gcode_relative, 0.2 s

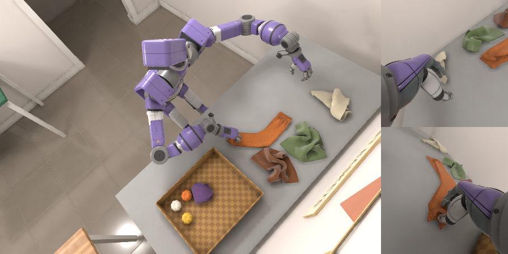R 458 -92 26, 8 5 -100, 88 47 9, 26, tips 15 26 124, 21 67 126, 4 68 125, -13 68 122. L 606 364 152, 0 0 -100, -99 17 0, 52, tips 14 -13 124, 21 -80 125, 4 -80 126, -13 -81 122. Base. Camera 760 -518 1311, -39 24 -89, 80 57 -19

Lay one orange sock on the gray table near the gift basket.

T1 G91 G1 X-0.8 Y-0.3 Z1.5 A-0.6 B0.3 C0.0 S32.6
T1 M100 (thumb) -0.2 -2.5 -0.1
T1 M100 (index) 0.0 2.4 0.0
T1 M100 (middle) -0.1 2.6 -0.2
T1 M100 (ring) 0.0 2.6 0.0
